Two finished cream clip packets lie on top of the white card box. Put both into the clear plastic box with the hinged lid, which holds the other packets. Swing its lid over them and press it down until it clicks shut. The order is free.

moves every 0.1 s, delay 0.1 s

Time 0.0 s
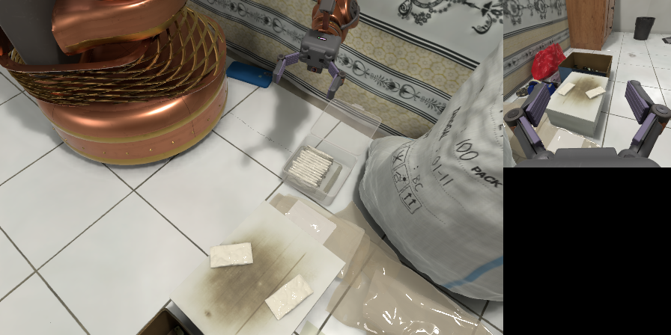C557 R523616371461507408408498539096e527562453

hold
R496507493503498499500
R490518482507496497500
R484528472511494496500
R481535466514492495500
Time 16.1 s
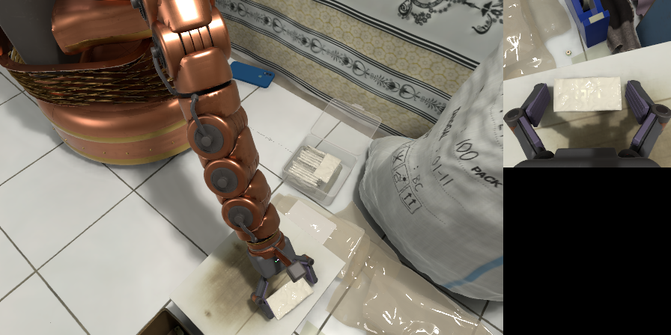C557 R519676290538577448420500441096e478578353

R500500499500500500460
R500500500500500500460
R499500500500500500460
R500500500500500500490
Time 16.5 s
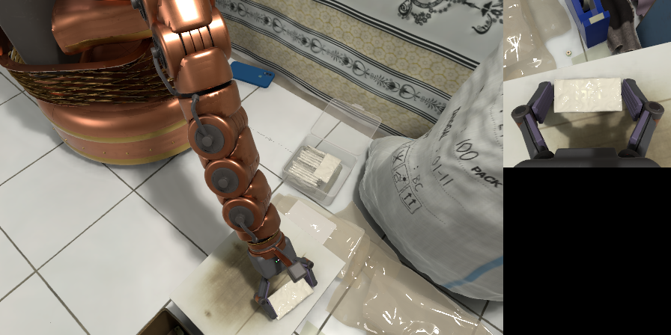C557 R519676290538577448420500441087e478578353

R500500500500500500490
R500497501500500500490
R501483503500499500500
R504469509501497500500
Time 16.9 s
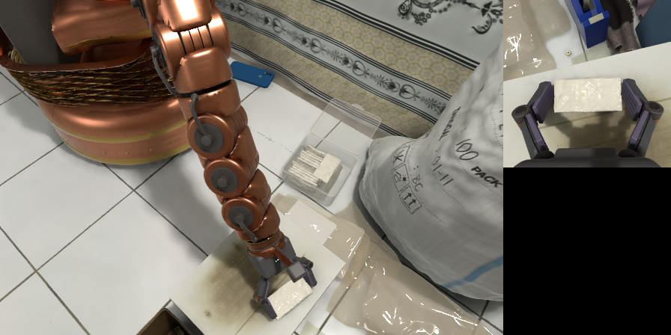C557 R519673290538577448420500440087e478576353

R508469526503492502500
R510480545505488504500
R511491555506485505500
R512498561506485505500
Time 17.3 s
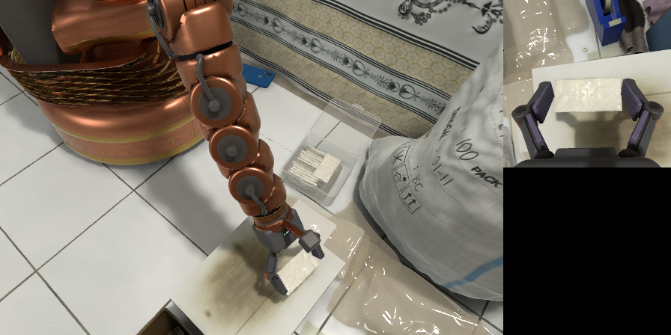C557 R524663307542581459431499427087e480562359

R512503562506485505500
R512504562506485506500
R513505561505487505500
R513506561504489504500
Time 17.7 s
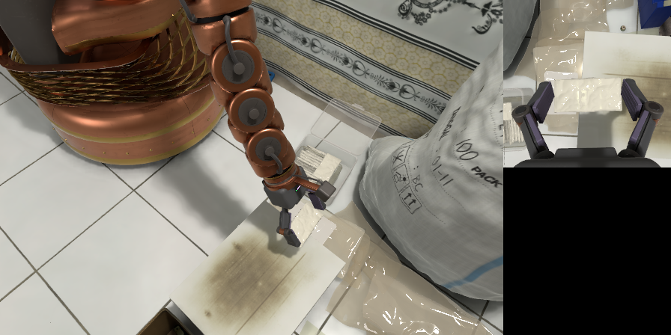C557 R529664329543585471444499417087e488556369

R512508559502491502500
R512509556502493501500
R510513555501496499500e525508543
R512514554500498497500e525513547
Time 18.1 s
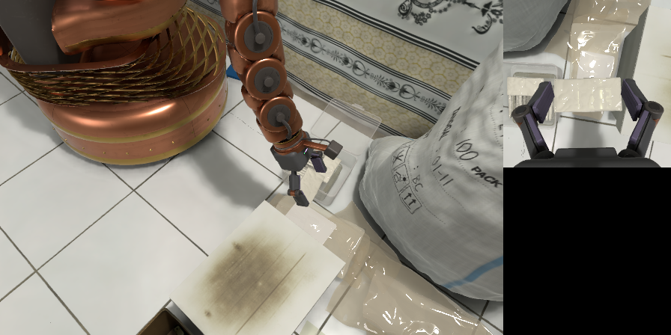C557 R535669355545586475453500412087e499557388

R510517554498501496500e527521560
R511518553497504494500e526529571
R510520552496505493500e523534574
R510521549495506493500e520537571
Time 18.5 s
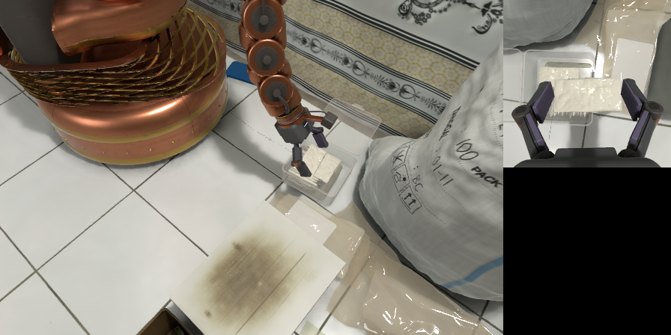C557 R539675375551581470449501414087e509568416

R507524539496505495500e514534552
R505526525497503496500e507531528
R503519512e502520509
Re500508502
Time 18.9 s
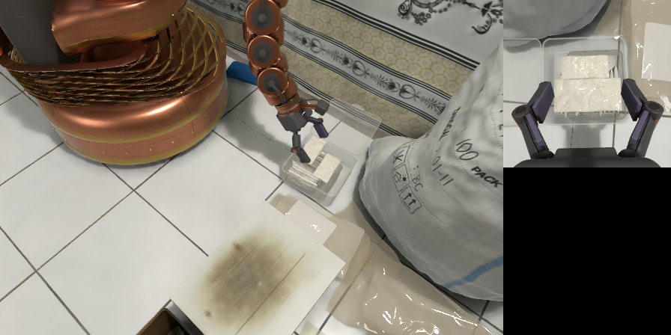C557 R541685387554576464444500417087e513581431

hold
R499499499
hold
hold
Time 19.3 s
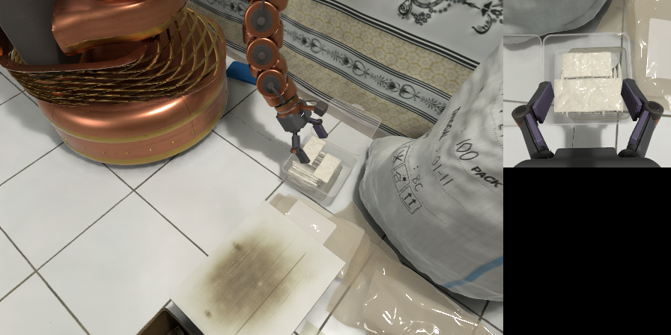C557 R541685387554576464444500417087e513581431

R499512500
R498524501
R499527501e498520483
R500521500
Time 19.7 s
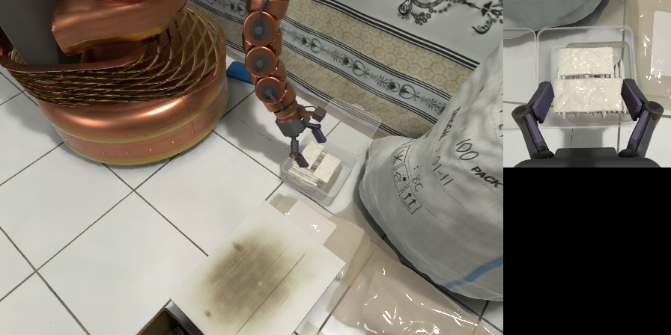C557 R541693387553576464444500417087e512587427

R501511499
hold
hold
hold
hold
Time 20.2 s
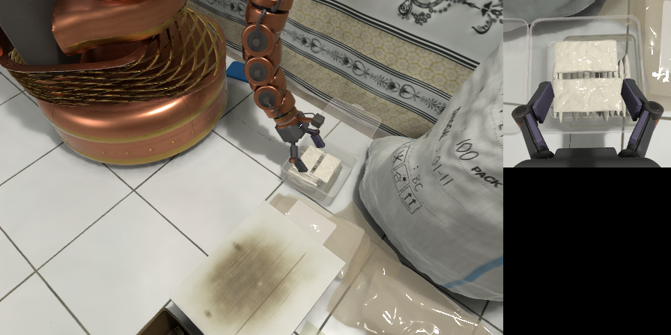C557 R541695387554576464444500417087e512589424

hold
R500500500500501500510
hold
R500500500500500500500
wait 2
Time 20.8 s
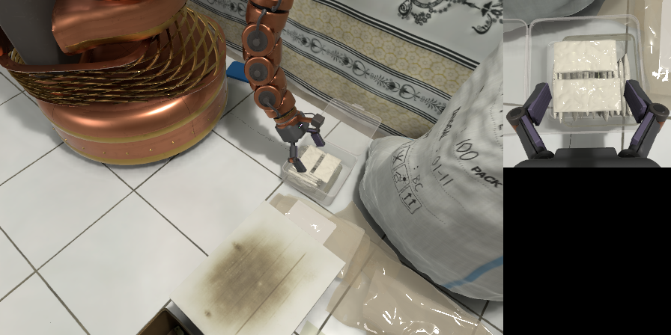C557 R541695387553576464444500417096e512589424

hold
R500492500
R500479501
R500469509500499500500
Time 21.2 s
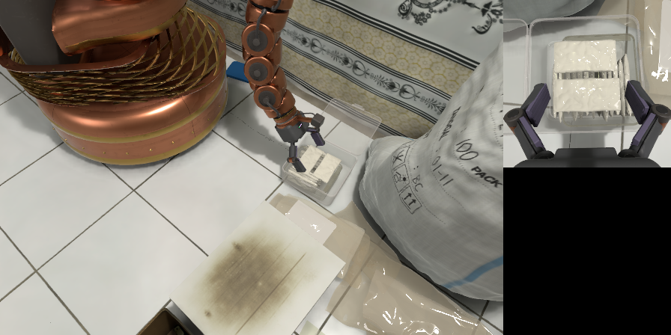C557 R540693387553577464444500417096e512586427

R500468523499497499500
R498475536498496498500e506489554
R499484545498495498500e505498556
R498492544498495498500e502504552
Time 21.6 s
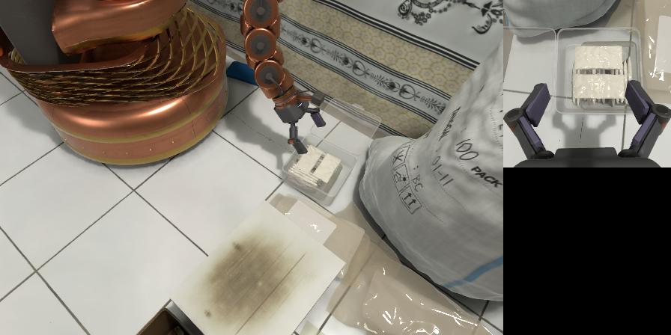C557 R540681400558575467449501414096e514580447

R497496537498496498500
R499497525
R500499512500499500500
hold
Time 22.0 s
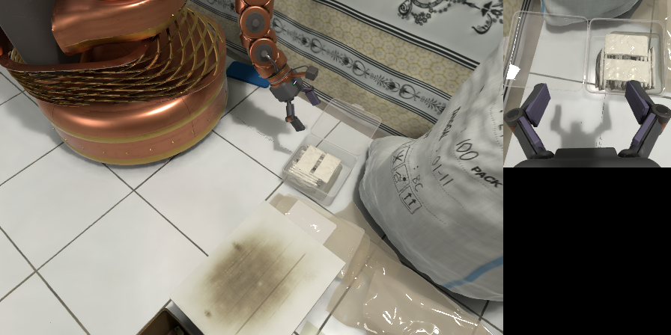C557 R539679411560573468453500412096e514582460

hold
R499504509499499499460
R499508519499498499460
R498511527499497499460
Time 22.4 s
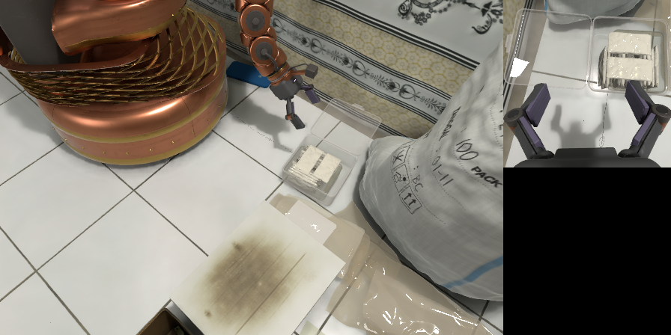C557 R539680414561573468454500411094e513585464

R498512530499496498460
R498514532499495498460e496518527
R499514532500496498460
R503516528500497498460
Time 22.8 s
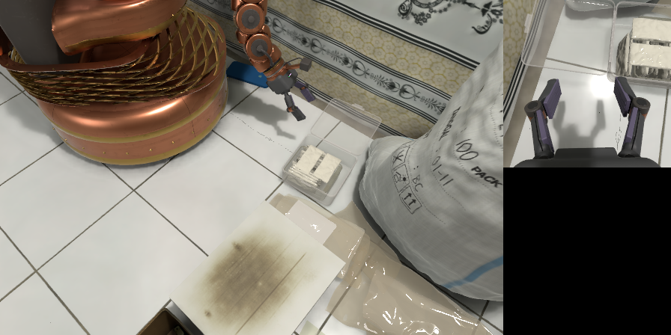C557 R538686427564571471459500409062e512592476

R507520522499497499460
R514523510500497500460
R521523499501498500461
R523522492
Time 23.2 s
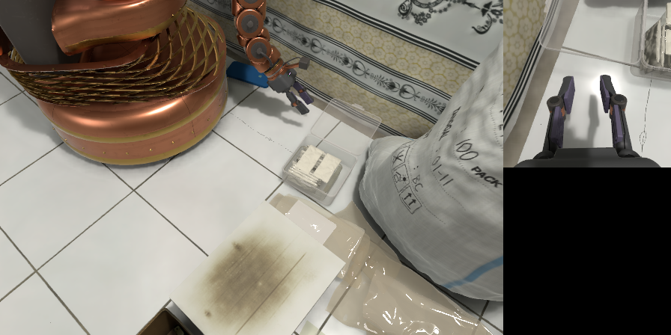C557 R543696433566570473462499407021e513598475

R522521491
R518518491
R515512494
R510494497
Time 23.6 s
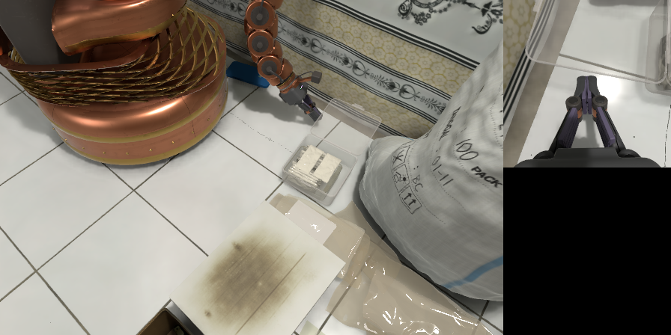C557 R551703431566570473462500407000e517602461

R505476501
R502463501
R500457498
R496455492e495467521
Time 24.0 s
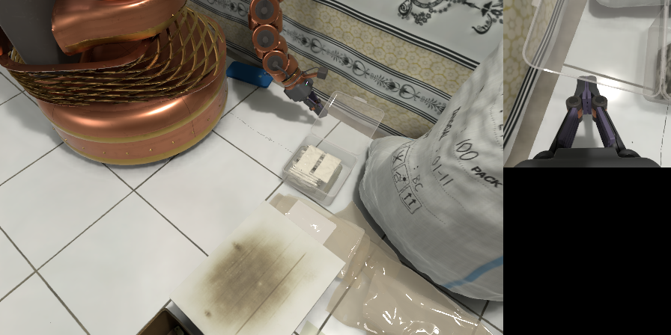C557 R552693431567570474463500407000e515591470

R491458486e496470510
R486462478e495475498
R482468472499502500500e497478487
R480475467500503500500
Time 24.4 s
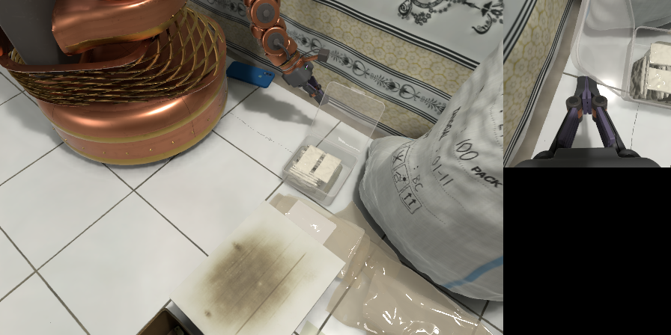C557 R548676424567570474463501407000e513579469

R478483462500504502500
R481490458500505502500
R484496456501506503500e498491460
R488502455502507504500e499492453
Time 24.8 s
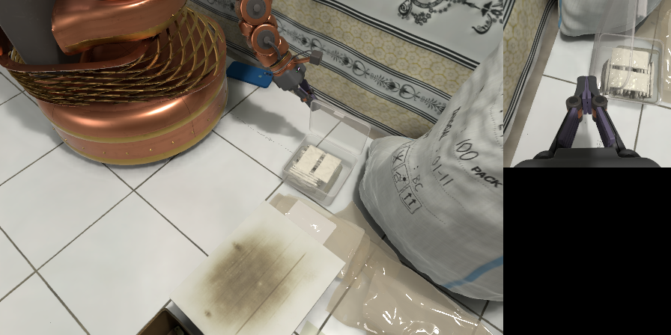C557 R540670408563572471458500409000e512574455

R493507455502507504500e499492451
R496512455502506504500
R498516456502506503500
R500519458502506503500
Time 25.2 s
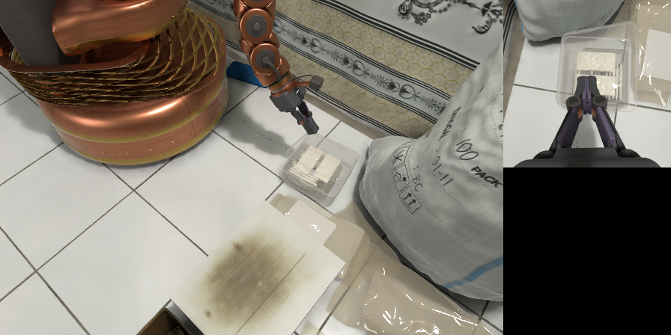C557 R538674386555577467449500414000e512573434

R500523461501504502500e491509447
R500526469501503502500e491513451
R500527479501502501500e492516459
R500524490e494516473
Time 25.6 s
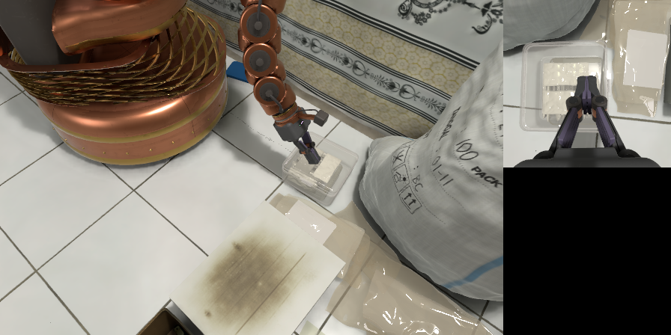C557 R538684374551579466445500417000e508578414

R499519497e495515485
R499510500e498508494
R499504501500500500500
hold
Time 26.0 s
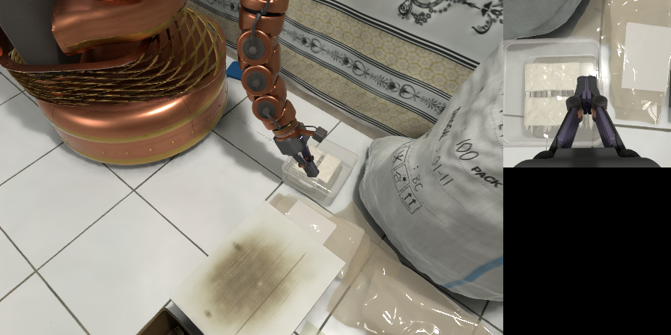C557 R538689372551578465444500417000e507582410

hold
R499484502500500501540
R497465502500500501540
R495451503500500500540
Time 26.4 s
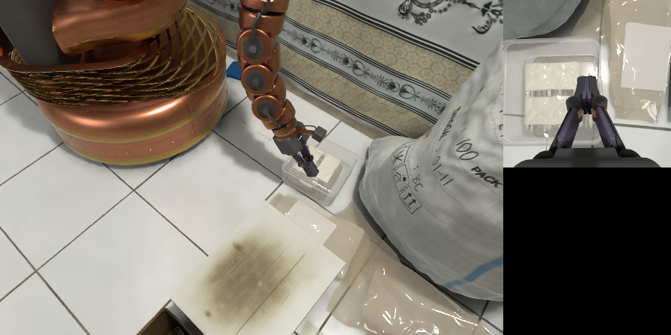C557 R537682372551579466444500417005e509576414

R493450506500500500540
R492456507500501500540
R494466506500501500540
R496481504500500501540
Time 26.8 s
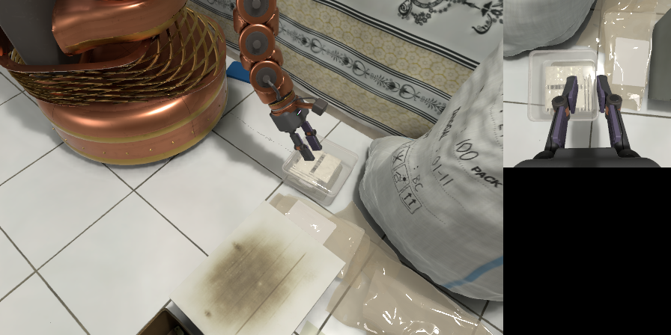C557 R534666374552578465444500417034e509561422

R500494502500500501540
R501499500500500500532
hold
hold
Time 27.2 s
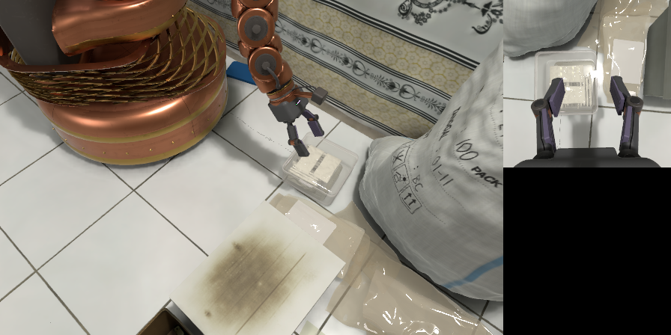C557 R534663375551579466444500417070e509559422

hold
R500500500
Re501498494
hold
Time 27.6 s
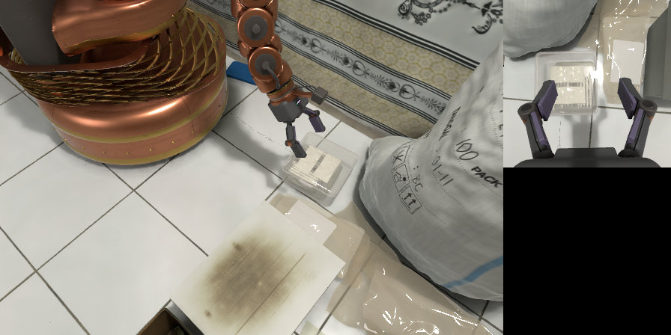C557 R534663375551579466444500417080e509559422

hold
hold
hold
hold
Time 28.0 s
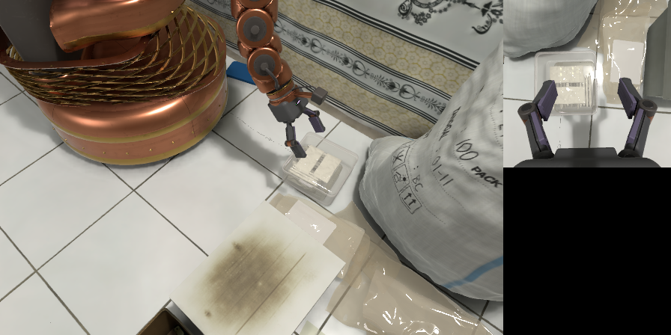C557 R534663375551579466444500417080e509559421

hold
hold
hold
hold
